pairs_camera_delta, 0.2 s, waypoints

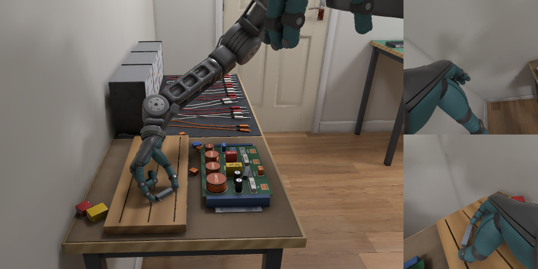R -94 133 792, 50 86 -12, -71 33 -63, 37, tips 15 11 124, 15 83 125, 7 44 74, -10 40 66. L 119 -107 326, 1 89 45, 90 -21 38, 96, tips 15 12 123, 21 -106 124, 4 -106 125, -13 -107 122. Base. Camera 514, -1 -89 -45

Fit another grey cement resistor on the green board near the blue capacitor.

R: position x=+0 y=+0 z=+0 grip=-7 thumb thumb_x=+0 thumb_y=+5 thumb_z=+0 index index_x=+0 index_y=-5 index_z=+0 middle middle_x=+0 middle_y=+0 middle_z=-1 ring ring_x=+0 ring_y=+0 ring_z=+0 | base forward=+0 left=+0 turn_left=+0.0
